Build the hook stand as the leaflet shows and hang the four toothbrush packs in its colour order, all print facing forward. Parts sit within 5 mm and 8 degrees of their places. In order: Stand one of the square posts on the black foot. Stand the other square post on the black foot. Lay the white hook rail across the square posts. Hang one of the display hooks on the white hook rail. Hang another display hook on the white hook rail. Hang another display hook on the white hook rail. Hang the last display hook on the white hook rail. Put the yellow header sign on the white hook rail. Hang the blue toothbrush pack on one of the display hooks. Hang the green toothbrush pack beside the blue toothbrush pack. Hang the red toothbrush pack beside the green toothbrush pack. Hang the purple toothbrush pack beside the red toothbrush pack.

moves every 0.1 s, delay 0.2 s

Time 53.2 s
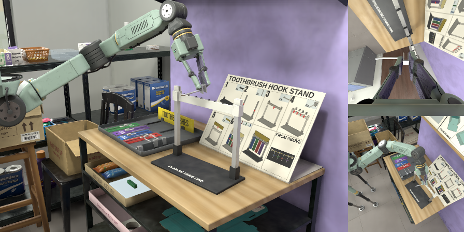C518 R522553506534585460589485544014e428538564

R525501488498485508500
R522503489499487507500
R515509493500490505500
R508515495
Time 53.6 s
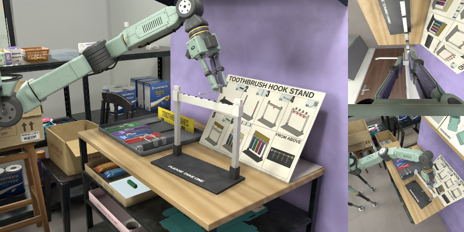C518 R533552501532588464577498563014e435538540

R503513500500498501500
R501507501
R500502500500500500500
hold
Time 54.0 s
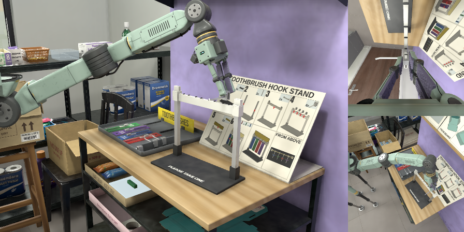C518 R536557500531589467573501569014e436540537

hold
hold
hold
R499501500
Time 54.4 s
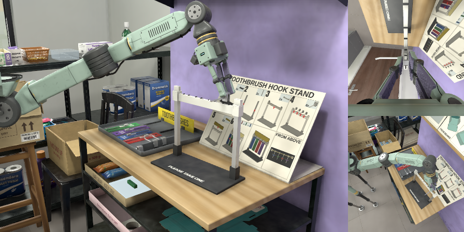C518 R536557500531589467573500569014e436540537

R499502500
R500504500
R500505499
R500506500
R500507500
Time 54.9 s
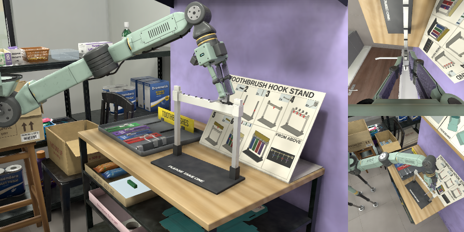C518 R536559500531589467573500569014e436541540

R500508500
R499509500
R500509500
R500509501
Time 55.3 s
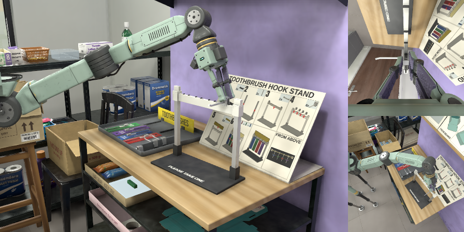C518 R536562499531589467573500569014e436542544

R500508500
R500506500
R500504500
hold
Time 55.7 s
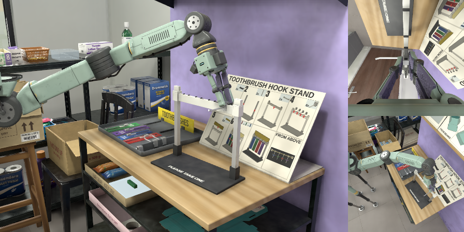C518 R536565500531589467573500569014e436543546

hold
R501503500500500501514
R501502500500500501509
R501501500500500500500
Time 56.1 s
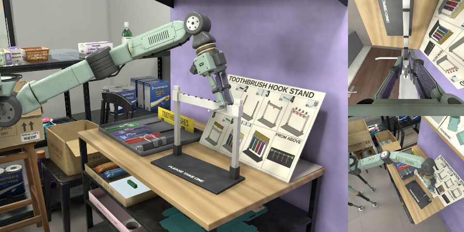C518 R536565500531589467573500569015e436543546

R500499500
hold
hold
hold
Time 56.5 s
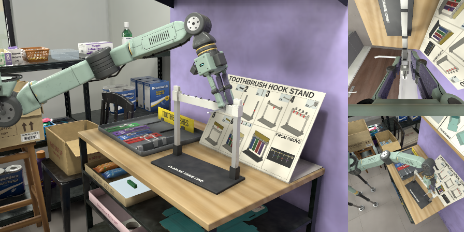C518 R536565500531589467573500569023e436543546

hold
R500500500500500500477
hold
hold
hold
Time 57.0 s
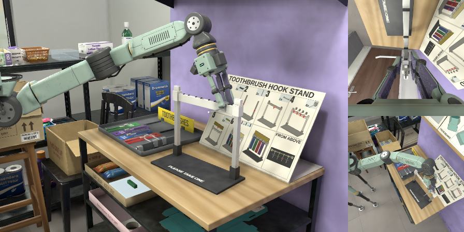C518 R536565500531589467573500569016e436543546

hold
hold
R500500500499500499500
R500499500497500497500
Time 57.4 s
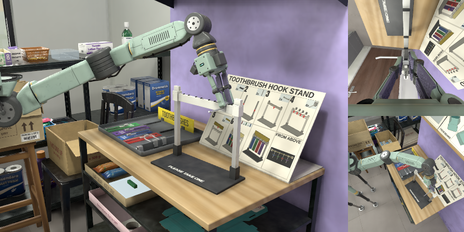C518 R536565500531589467573500569014e436543546

R500499500494500494500
R501499500492500492500
R500500500493500493500
R500501500496500497500
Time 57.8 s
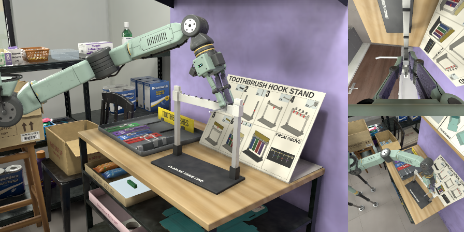C518 R536565499536585462573499569014e435544552

R500502499
R500504499
R500504500
hold
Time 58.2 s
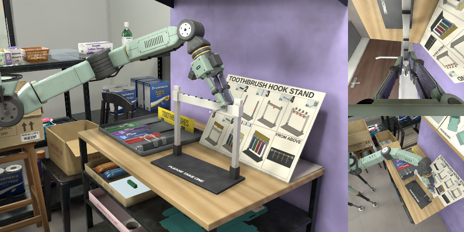C518 R536566499540581458573500569014e433546560

hold
hold
R500501500500501500514
R500500500500501500509
hold
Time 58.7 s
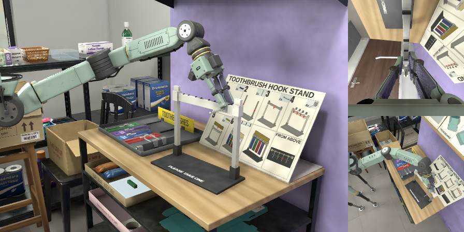C518 R536566499540581458573500569014e433546560

hold
hold
hold
hold
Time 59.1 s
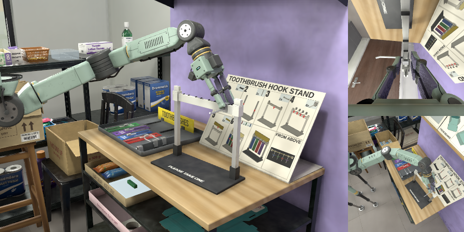C518 R536566499540581457573500568023e433546560

hold
R500491500
R500482500
R498474501
R495470505501502499500
R489472513502508496500
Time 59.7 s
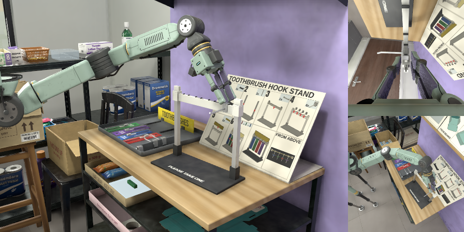C518 R536560500540581457573500568023e433543557

R482476520502513493500
R478482526503515492500
R475483527503517492500
R474486527504518493500
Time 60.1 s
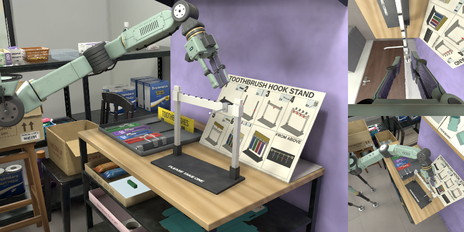C518 R529549507540579454582491556023e429540564

R475489527505517494500
R475492527505517495500
R474494527506517495500
R474497528506518495500
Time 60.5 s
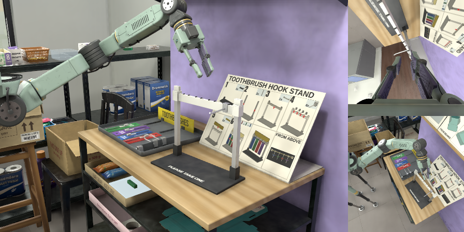C518 R518544519536579450592479533023e422540576

R475500528507518496500
R475504528507517497500
R475508526507517498500
R476511526507517499500
